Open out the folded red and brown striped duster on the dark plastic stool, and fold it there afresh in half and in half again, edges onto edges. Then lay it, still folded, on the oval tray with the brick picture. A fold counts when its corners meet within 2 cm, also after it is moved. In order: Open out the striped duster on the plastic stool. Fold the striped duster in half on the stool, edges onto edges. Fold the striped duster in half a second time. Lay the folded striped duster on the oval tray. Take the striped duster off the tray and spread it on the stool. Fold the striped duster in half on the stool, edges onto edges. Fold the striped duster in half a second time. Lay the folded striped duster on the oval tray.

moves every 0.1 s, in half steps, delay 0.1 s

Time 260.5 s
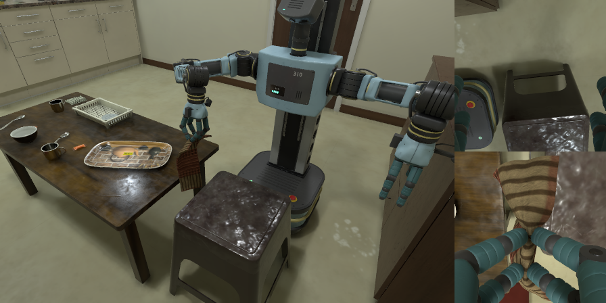C535 R473629453492599488586501449001t518491630i519508631m481503630r481486630e455593529 L606606371500600500439500421112t519566631i519434631m481434631r481566631e652575428

R597556444504500495500
R601552442504500495500
R599552443499500489500e544522431
R596554446495500483500
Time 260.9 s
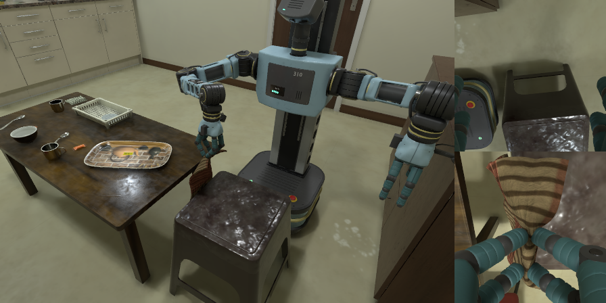C535 R489639443494599491586500449001t518491630i519508631m481503630r481486630e462597516 L606606371500600500439500421112t519566631i519434631m481434631r481566631e652575428

R593554446492498478500
R592556448491498475500
R590556446491498475500
R588558450491498475500
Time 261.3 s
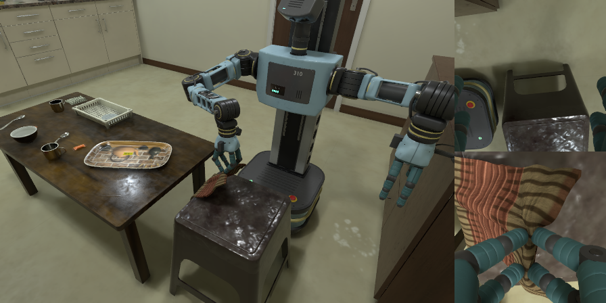C535 R506649434507599488586488450001t518491630i519508631m481504630r481487630e470603508 L606606371500600500439500421112t519566631i519434631m481434631r481566631e652575428

R583556453492498478500
R575554457492500478500
R568550459492500478500t500524486
R567550461492500478500
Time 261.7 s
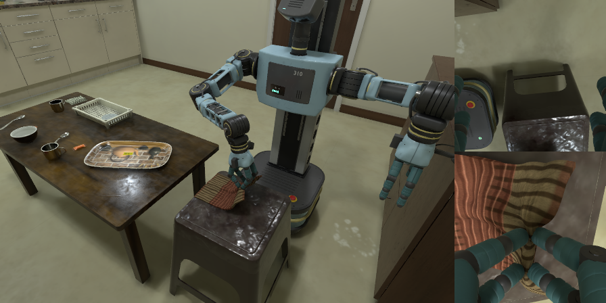C535 R520659425519597485584476451001t518491630i519508631m481504631r481487630e478609503 L606606371500600500439500421112t519566631i519434631m481434631r481566631e652575428

R561552464492498481500
R556552468494500482500
R544552473494500488500
R533550480r500536476
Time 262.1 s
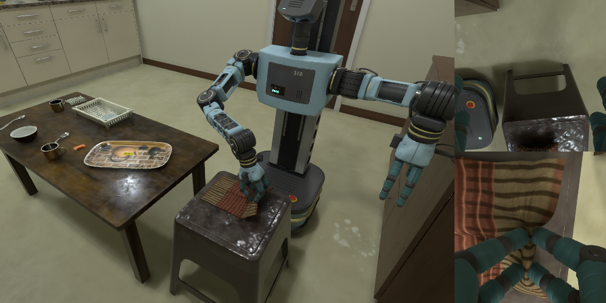C535 R531668419530594482581465452001t518491630i519508631m481504631r481487630e486614499 L606606371500600500439500421112t519566631i519434631m481434631r481566631e652575428

R519534489
hold
hold
hold
